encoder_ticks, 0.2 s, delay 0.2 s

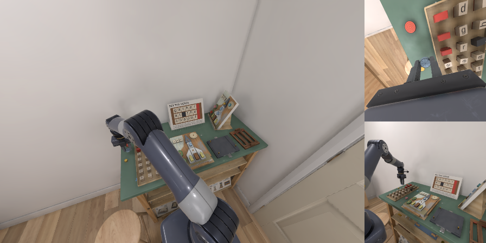R joints -28 59 52 0 69 29, 588 286 59, 0 0 -100, -1 -100 0, 26. Torso joints 517. Base. Camera 21 125 702, 71 -27 -65, -35 -94 0
1725,2722,2643,2048,2828,2376,26,517,0,0,2048

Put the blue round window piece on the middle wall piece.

1794,2605,2833,2048,2753,2280,0,517,0,0,2048
